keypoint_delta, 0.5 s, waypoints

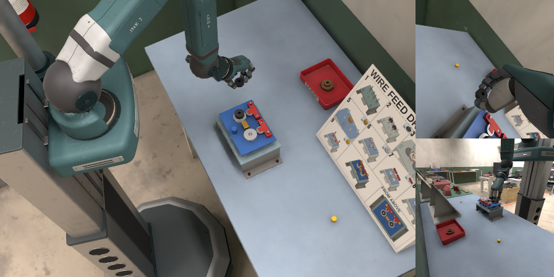R -42 1133 851, 2 100 2, 77 -3 64, 23, tips 15 28 124, 24 67 125, 6 66 125. Base. Camera 2138, -10 86 50, 99 12 0

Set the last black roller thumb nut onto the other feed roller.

R521497370508500513493501480t501511497i499494498m500495498 B500500500
